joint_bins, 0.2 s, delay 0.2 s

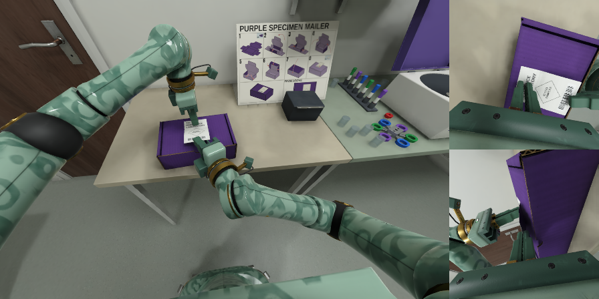R joints 42 18 -66 129 130 80 -57, 498 34 92, 89 42 -16, -17 -2 -99, 0. L joints 94 12 -67 74 120 -127 18, 597 43 88, 1 -9 -100, -100 -9 -1, 6. Torso joints 196. Base. Head -7 52. Camera 206 -9 420, 61 -7 -79, -12 -99 0

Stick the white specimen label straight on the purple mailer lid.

129 129 128 129 130 127 128 26 128 128 128 128 128 128 128 18 128 128 128 128 128 128
